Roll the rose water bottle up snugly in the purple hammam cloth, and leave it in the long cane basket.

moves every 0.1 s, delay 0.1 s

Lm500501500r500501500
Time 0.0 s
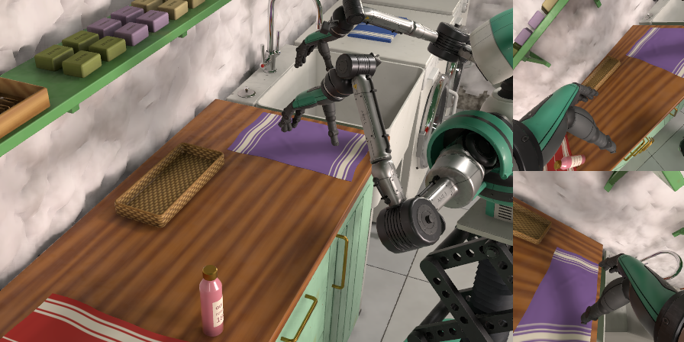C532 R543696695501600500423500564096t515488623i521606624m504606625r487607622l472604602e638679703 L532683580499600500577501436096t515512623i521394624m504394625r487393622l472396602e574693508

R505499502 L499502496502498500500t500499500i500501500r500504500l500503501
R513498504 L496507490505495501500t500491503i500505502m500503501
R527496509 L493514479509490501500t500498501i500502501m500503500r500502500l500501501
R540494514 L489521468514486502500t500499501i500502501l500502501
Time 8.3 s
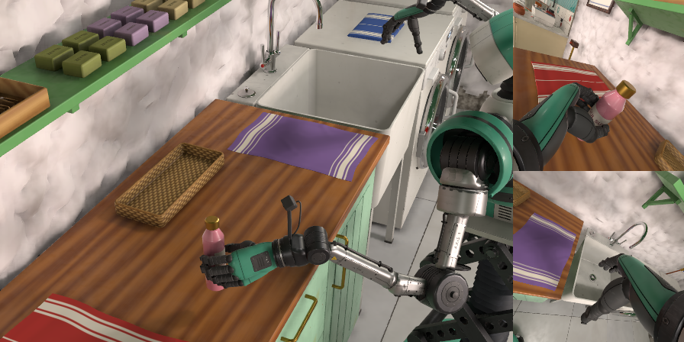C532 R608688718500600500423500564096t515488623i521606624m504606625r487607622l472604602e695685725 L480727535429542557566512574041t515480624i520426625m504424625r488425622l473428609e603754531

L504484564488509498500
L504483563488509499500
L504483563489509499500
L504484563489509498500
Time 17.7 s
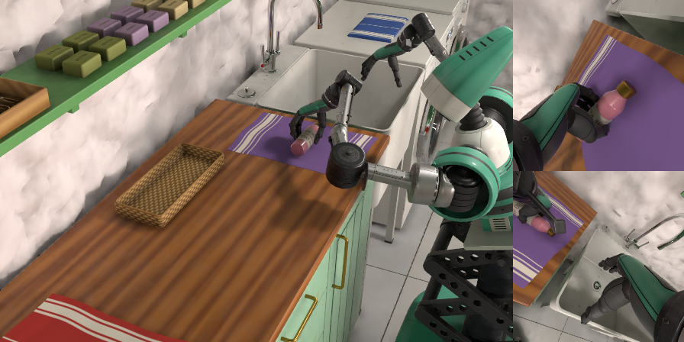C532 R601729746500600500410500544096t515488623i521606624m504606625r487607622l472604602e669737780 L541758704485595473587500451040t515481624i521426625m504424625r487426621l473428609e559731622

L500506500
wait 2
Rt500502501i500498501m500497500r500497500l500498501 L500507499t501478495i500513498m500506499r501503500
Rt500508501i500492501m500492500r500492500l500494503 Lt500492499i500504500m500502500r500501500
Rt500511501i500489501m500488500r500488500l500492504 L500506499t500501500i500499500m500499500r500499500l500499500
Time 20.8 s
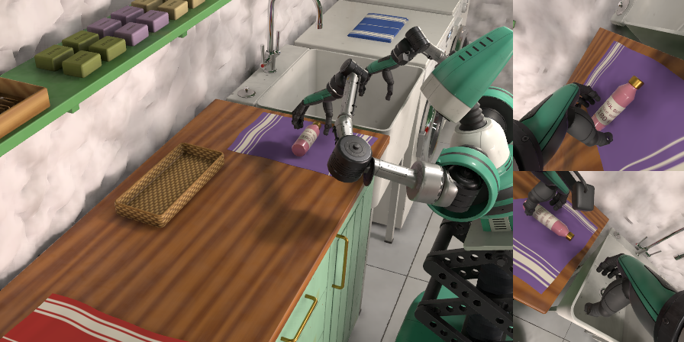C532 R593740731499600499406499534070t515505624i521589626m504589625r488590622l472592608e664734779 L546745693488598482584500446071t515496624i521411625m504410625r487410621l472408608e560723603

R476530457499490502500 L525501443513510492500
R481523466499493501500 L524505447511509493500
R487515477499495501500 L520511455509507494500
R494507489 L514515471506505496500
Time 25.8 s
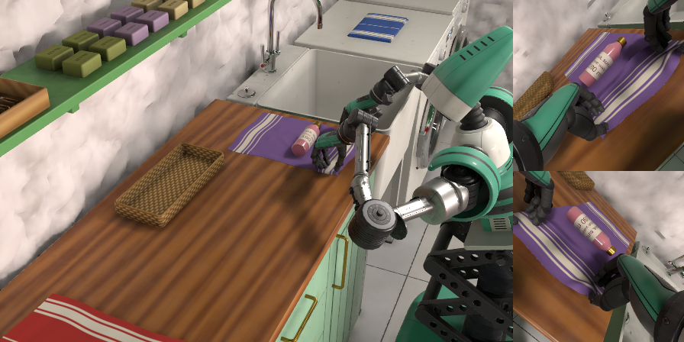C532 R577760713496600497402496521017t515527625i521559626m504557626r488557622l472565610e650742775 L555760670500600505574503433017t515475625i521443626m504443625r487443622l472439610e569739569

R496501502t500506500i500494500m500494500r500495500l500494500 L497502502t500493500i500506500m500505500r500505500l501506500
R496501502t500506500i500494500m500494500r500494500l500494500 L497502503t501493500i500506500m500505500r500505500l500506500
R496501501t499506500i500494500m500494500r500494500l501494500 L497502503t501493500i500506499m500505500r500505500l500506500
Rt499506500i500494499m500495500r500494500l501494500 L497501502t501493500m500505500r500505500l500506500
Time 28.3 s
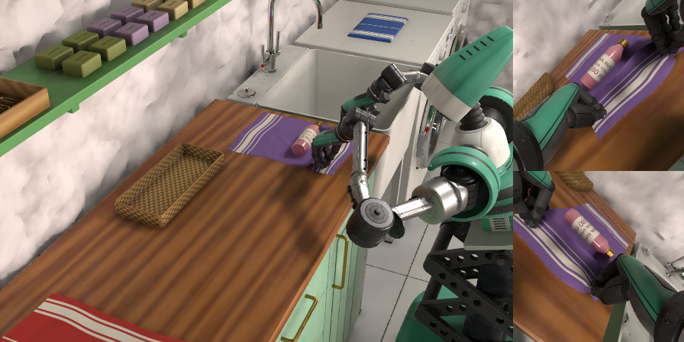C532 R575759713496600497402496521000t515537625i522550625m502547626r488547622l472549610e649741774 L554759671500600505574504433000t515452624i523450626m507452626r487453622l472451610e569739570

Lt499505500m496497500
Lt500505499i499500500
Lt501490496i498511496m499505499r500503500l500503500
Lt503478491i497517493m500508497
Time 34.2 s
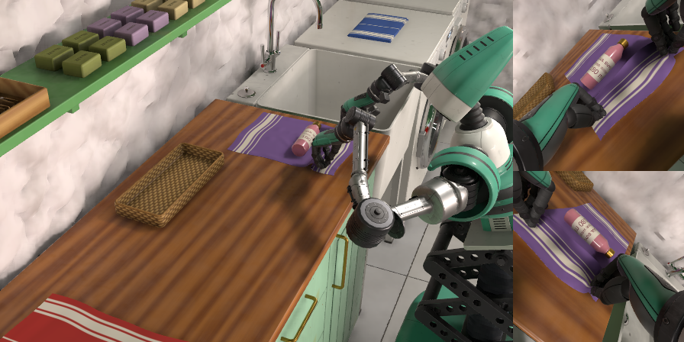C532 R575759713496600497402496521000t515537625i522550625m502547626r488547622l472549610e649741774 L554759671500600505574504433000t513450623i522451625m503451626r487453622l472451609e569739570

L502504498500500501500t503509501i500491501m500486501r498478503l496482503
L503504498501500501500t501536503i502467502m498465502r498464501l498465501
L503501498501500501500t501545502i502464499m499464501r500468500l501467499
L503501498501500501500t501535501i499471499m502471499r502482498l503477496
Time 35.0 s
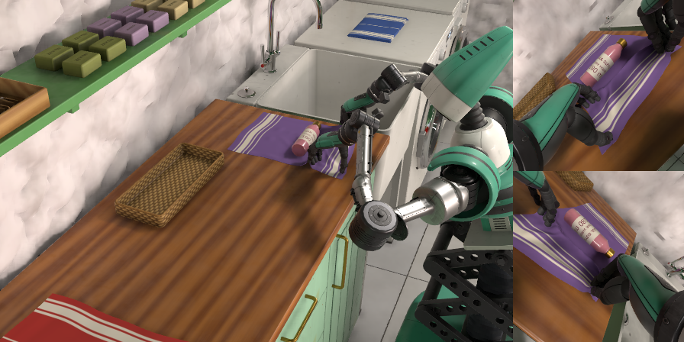C532 R575759713496600497402496521000t515537625i522550625m502547626r488547622l472549610e649741775 L556760670497600507574507433075t516500623i521411626m505408625r487411622l472409609e570739567

L503502498t499496501i500501500m499501500r500504500l500503501
L503502497t499485501i500505500m500501500
L503502497t499478501i500508500m500503500
L503502498t499498501i500498500m500501500r500496500l500497499
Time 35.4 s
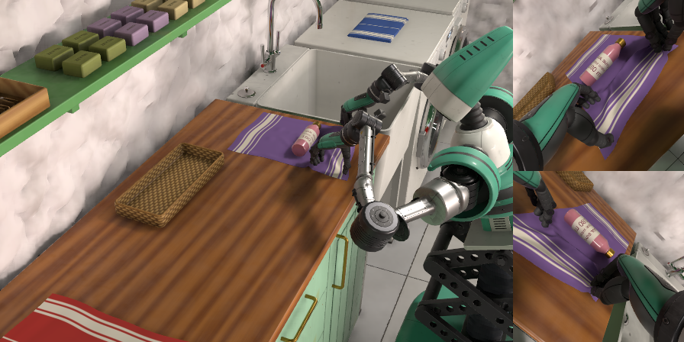C532 R576759713495600497402496521000t515537625i522550625m502547626r488547622l472549610e649741774 L557760669497600507574507433064t516492624i521415625m504411625r487414622l472412609e571739566

L502502499t499504500
L502502499t499509500i500495500m500499500
L503502498t499509500r500499500
L503502497t499508500
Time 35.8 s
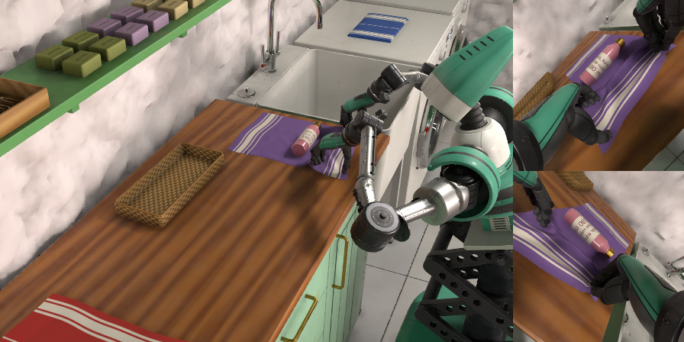C532 R575759713496600497402496521000t515537625i522550625m502547626r488547622l472549610e649741775 L558760668497600507574507433067t515493625i521411626m504411625r487410622l472409608e571739566

L503502497t499507500
Ri497482492 L503503497t499506499
L503503498
L504503498t498506499
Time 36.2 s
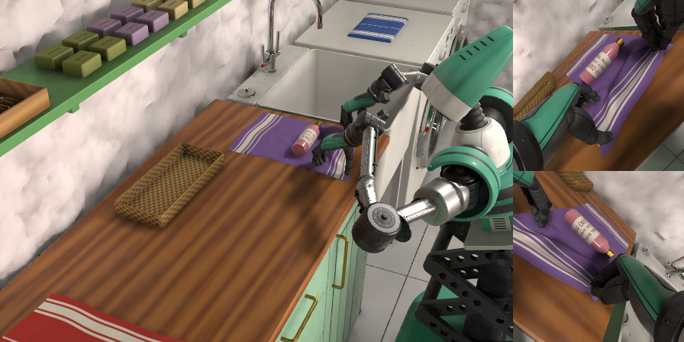C532 R575759713496600497402496521000t515537625i521549625m502547626r488547622l472549610e649741774 L559760668497600507574507433069t516495624i521411626m504411625r487410622l472409608e572739565

L504502497
L503500497500500500500
L503498498499500499500t497506500
L502496499t496505500
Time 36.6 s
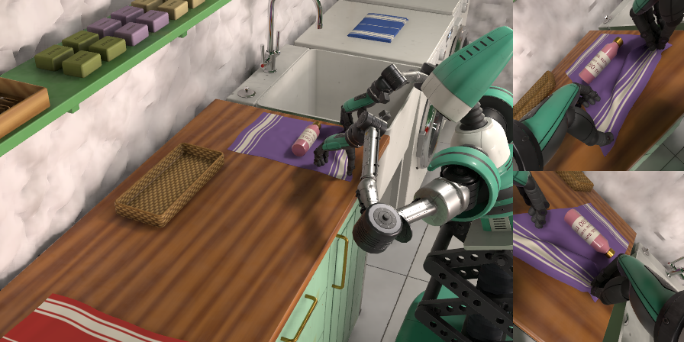C532 R575759713496600497402496521000t515537625i521549625m502547626r488547622l472549610e649741774 L560760667498600506574506433074t515500624i521411626m504411625r487410622l472409608e572739565

L501494500499500499500t499499500
L500496500499500499500t501495500
hold
Lt501497500
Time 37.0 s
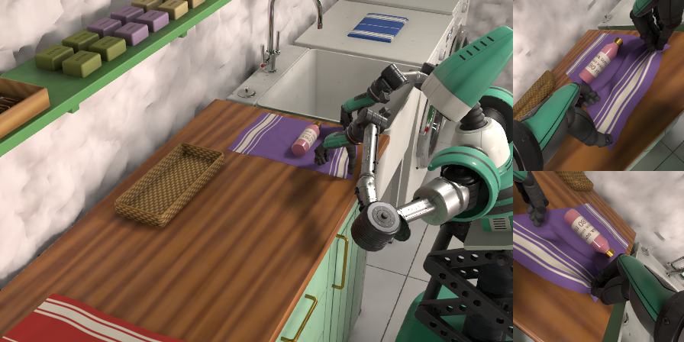C532 R575759713496600497402496521000t515537625i521549625m502547626r488547622l472549610e649741774 L561758667500600505574504433071t514497624i521411626m504411625r487410622l472409608e571738566

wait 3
L500501501499500499500
L500502502
L500504503499500499500
L500505503499500499500
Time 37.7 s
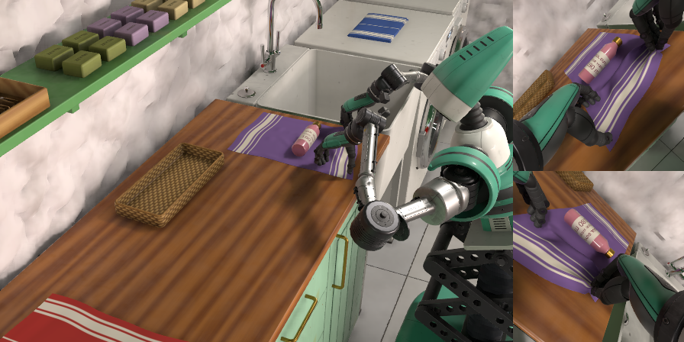C532 R575759713496600497402496521000t515537625i521549625m502547626r488547622l472549610e649741774 L560759667500600504574503433070t515496624i521411626m504411625r487410622l472409608e570738567

L501505502
L500504501
hold
hold
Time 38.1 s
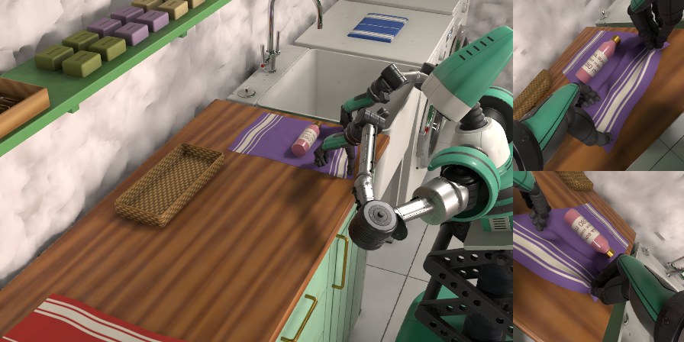C532 R575759713496600497402496521000t515537625i521549625m502547626r488547622l472549610e649741774 L561761668501600504574502433070t515496624i521411626m504411625r487410622l472409608e570739568

hold
L499502500t501496501i500502500m500503501r500503500l500505501
L498502501t500494501i500504500m500505501r500505500l500507501
L497502502t500494500i500504500m500505500r500505500l500507501
L497503502t500496500i500504500m500505500r500505500l500505500
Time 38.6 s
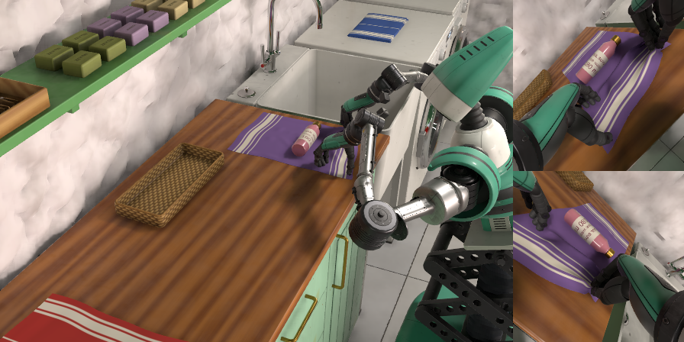C532 R575759713496600497402496521000t515537625i521549625m502547626r488547622l472549610e649741775 L560760668501600504574502433066t515494625i521414626m504414626r487414622l473415609e570739568

L497503501i500504500m500505500r500505500l500504500
L497502501t500495500i500504500m500505500r500505500l500504500
L497503501i500505500m500505500r500505500l500504500
L497503501i500505500m500505500r500505500l500504500
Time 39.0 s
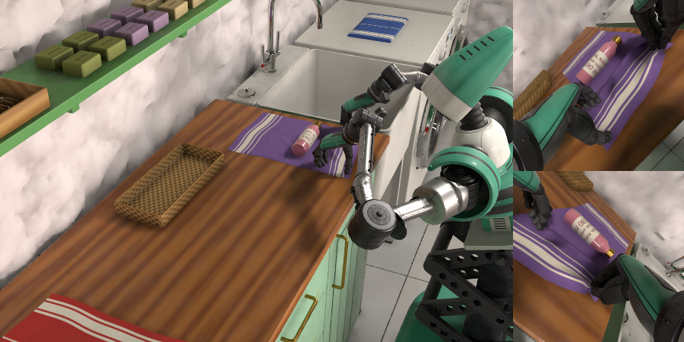C532 R575759713496600497402496521000t515537625i521549625m502547626r488547622l472549610e649741775 L559760669501600503574501433059t515492624i521418626m504419625r487420622l472420609e569739569

L497502501t500495500i500505500m500505500r500505500l500504500
L497502502t500495500i500505500m500505500r500505500l500504500
L497502502t500494500i500505500m500505500r500505500l500504500
L497502501501500501500t500494500i500506500m500504500r500505500l500504500
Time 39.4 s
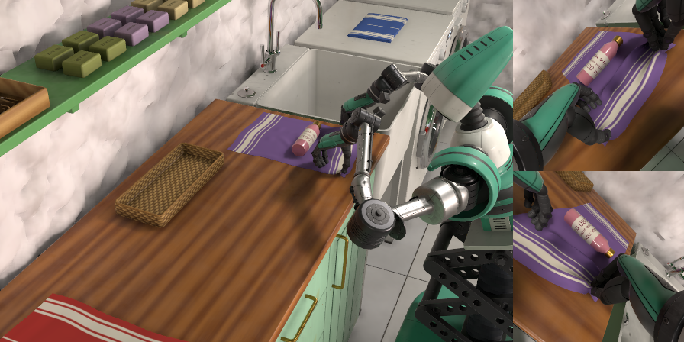C532 R575759713496600497402496521000t515537625i521549625m502547626r488547622l472549610e649741774 L558760670501600503574501433050t515490624i521425626m504425625r487426622l472425609e569739570

L497502501t500494500i500506500m500504500r500505500l500505500
L497502501t500494500i500506500m500504500r500505500l500505500
L497502502t500494500i500506500m500504500r500505500l500505500
L497502502501500501500t500494500i500506500m500504500r500505500l500505500
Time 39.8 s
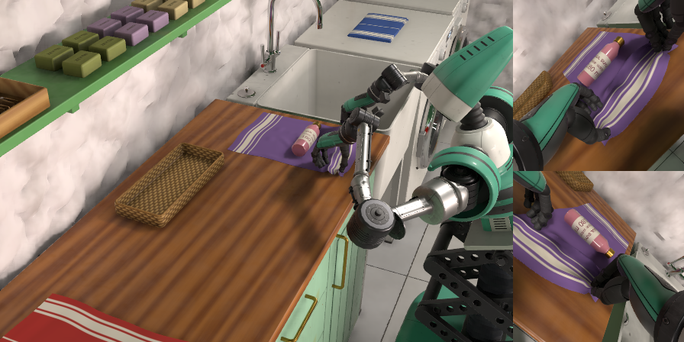C532 R575759713495600497402496521000t515537625i521549625m502547626r488547622l472549610e649741774 L557760670501600504574502433040t515486624i521432626m504430625r487432622l472431609e569739570

L497502502t500493500i500506500m500504500r500505500l500506500
L497502501t500493500i500507500m500504500r500505500l500506500
L496503501t500493500i500507500m500504501r500505500l500506500
L496503502t500493500i500507499m500504500r500505500l500506500
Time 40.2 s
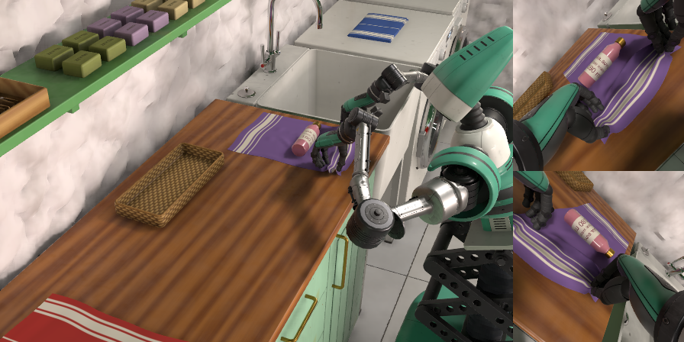C532 R575759713496600497402496521000t515537625i521549625m502547626r488547622l472549610e649741774 L556760671500600505574503433029t515481625i521439626m504435625r487438622l472438609e568739570

L497503502t500493500i500507499m500505500r500505500l500506500
L497503502t500492500i500507500m500506500r500505500l501506500
L496503502t500492500r500505500l501506500
Lt500491500i500507499m500505500r500506500l500506500
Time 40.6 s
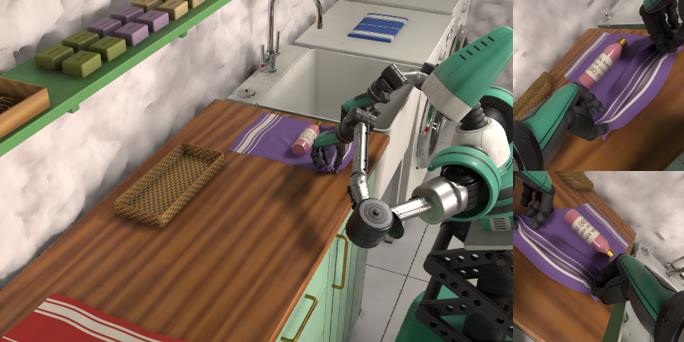C532 R576759713496600497402496521000t515537625i521549625m502547626r488547622l472549610e649741774 L554760671500600505574503433018t515476625i521445627m504441626r487445622l472446610e568739571

L498502501t500491500i500507498m500506500r500506500
Lt500495499r500506500
L499500500i500503499m500506500
Lm500506499
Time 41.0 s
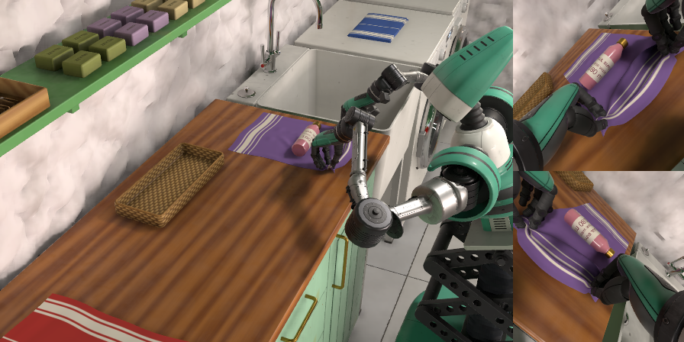C532 R575759713496600497402496521000t515537625i521549625m502547626r488547622l472549610e649741774 L554760672500600505574503433005t515470625i521452625m504447626r487452622l472451610e568740571

L500498500t500497500m500504500
L500497500t501486496i499506497m500502498e500497499
L500497500t502474492i498512495m500504497e500497499
Lt503468486i498515492m500507495e501497498
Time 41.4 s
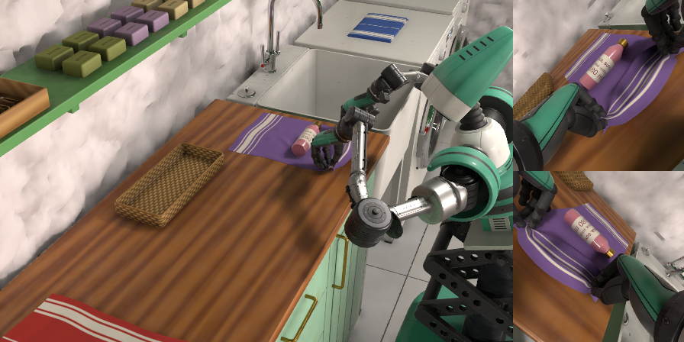C532 R575759713496600497402496521000t515537625i521549625m502547626r488547622l472549610e649742775 L554760672500600505574503433000t515467624i521453624m504451625r487453622l472451610e568739571

hold
Lt503471487
hold
hold
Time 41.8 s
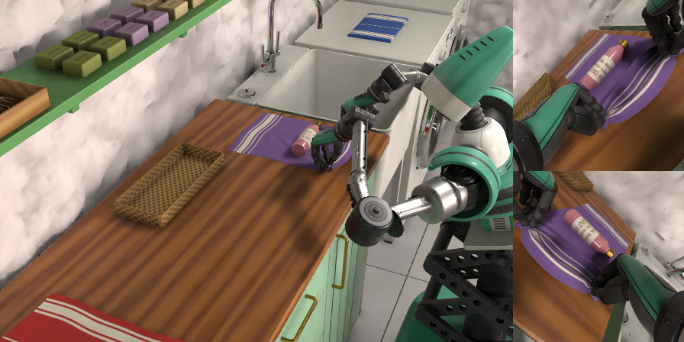C532 R575759713496600497402496521000t515537625i521549625m502547626r488547622l472549610e649741774 L554759672500600505574503433000t514462623i521451625m503451624r487453622l472451610e568738571

hold
hold
hold
R500496500 L500497500
R498493501 L498493501
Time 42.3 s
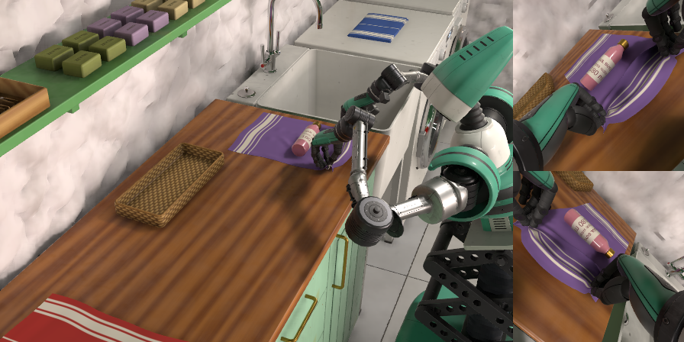C532 R575758713496600497402496521000t515537625i521549625m502547626r488547622l472549610e649741774 L554759672500600505574503433000t514462623i521451625m503451624r487453622l472451610e568738571

R494488503500500501500 L494487503501500501500
R489484506500500502500 L490484504
R484482508501500503500 L485482506502500502500
R481484510501500503500 L482483508502500503500
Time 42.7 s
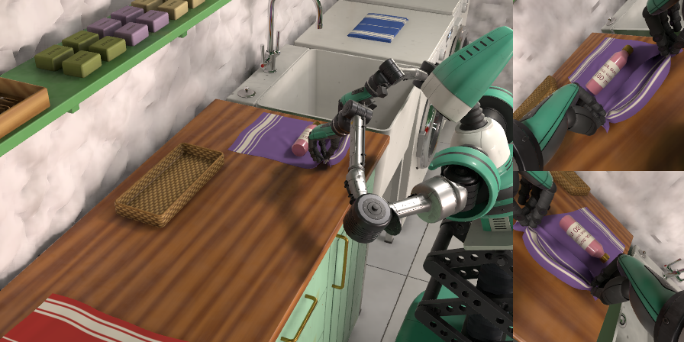C532 R571753715493600498402494521000t515537625i521549625m502547626r488546622l472549610e648739774 L550753673499600506574505433000t514462623i521451625m503451624r487453622l472451610e567737573

R484488508501500503500 L484487507502500503500
R489491506 L489492505
R495495503 L494496502501500501500
R498498501500500501500
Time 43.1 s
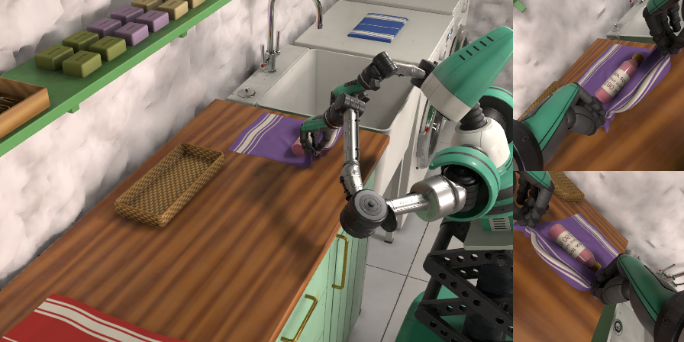C532 R566749718491600499403492521000t515537625i521549625m502547626r488546622l472549610e646738773 L544749676496600508574508433000t514462623i521451625m503451624r487453622l472451610e565736576

hold
hold
hold
hold
R497498502 L496497502
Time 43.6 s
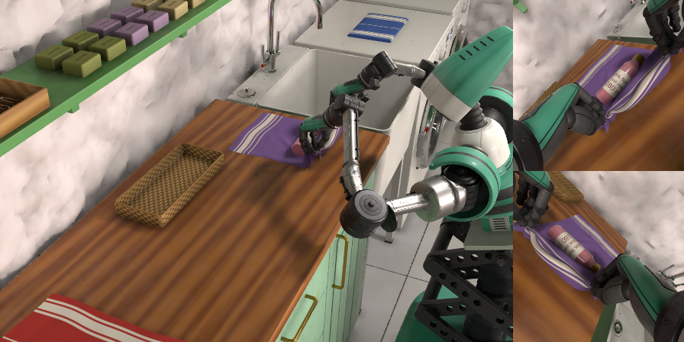C532 R566749718490600499403491521000t515537625i521549625m502547626r488546622l472549610e646738773 L544749676496600508574509433000t514462623i521451625m503451624r487453622l472451610e565736576

R491495505 L491494505
R483492509 L483492509
R476491512 L477491512
R471492515 L471492515
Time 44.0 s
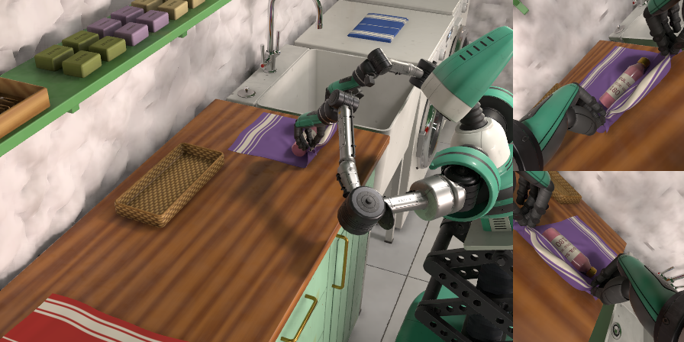C532 R560746721491600499403491521000t515537625i521549625m502547626r488546622l472549610e644737771 L538747679496600508574508433000t514462623i521451625m503451624r487453622l472451610e563736580

R469495516 L469495516501500500500
R470500516 L470500516e494498517
R472504514 L473504514e495498515
R477507512 L477507512
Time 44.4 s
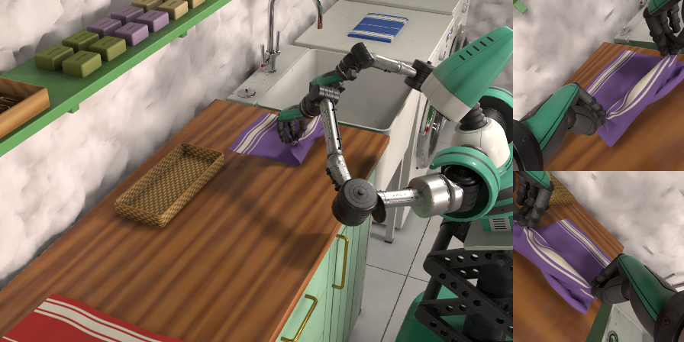C532 R547746727491600498403491521000t515537625i521549625m502547626r488546622l472549610e639737768 L526746685496600508574508433000t514462623i521451625m503451624r487453622l472451610e561735588

R481508510 L481508510
R487507507 L487507507
R492505504 L492505504
R497502502
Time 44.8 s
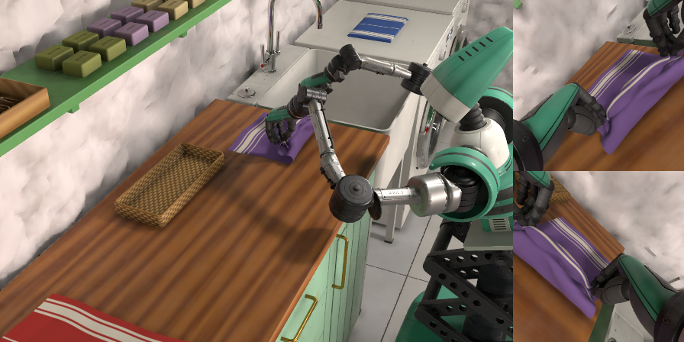C532 R541749730491600499403491521000t515537625i521549625m502547626r488546622l472549610e637738767 L520749689496600508574509433000t514462623i521451625m503451624r487453622l472451610e560736591

hold
hold
hold
L500500500
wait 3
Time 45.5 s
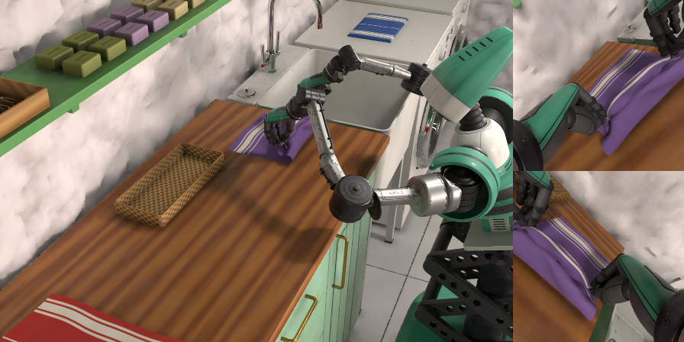C532 R541749731490600499403491521000t515537625i521549625m502547626r488546622l472549610e637738767 L519750689496600509574509433000t514462623i521451625m503451624r487453622l472451610e560736591

R500499500i498483492m503492495r500501500l500501500 L500499500t504474489i498518492
R499499501t503522491i499493497m502498498r499506500l499505500 L499499501t503483493i499509496m501500499r500495500l499495500
R497498501t501503498i500507500m501511500r500512501l498515501 L498498501t501500499i500492501m501489501r500488500l498487501
R496498502t500489500i500515501m499516501r499519500l499521501 L497498502t500512501i500482501m501482501r500480500l500481500
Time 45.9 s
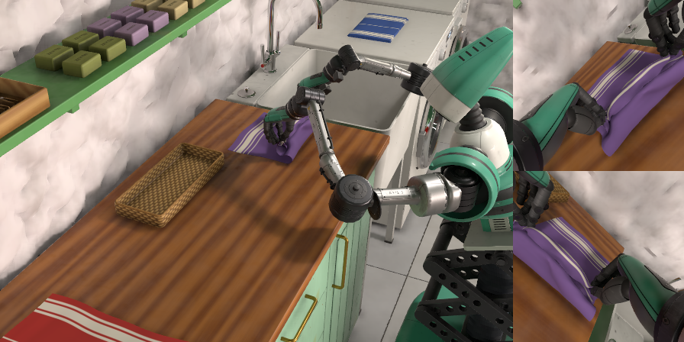C532 R540749731490600499403491521000t515538624i521552626m504551626r487552622l471554610e636738767 L519749689496600509574509433000t515459622i521452625m504448625r487448622l471446610e559736592

R496497502t500486500i500517499m500518499r500516500l500514500 L497498502t500516502i501480501l501484500
R496496502l501505499 L497497502i500486499m500490500r500490500l502492499
R497491502t500495500i500506499m500506499r501504500l502503499 L496493502r500496500l501496499
R499485503i500501500l501503499 L497489502t500501500
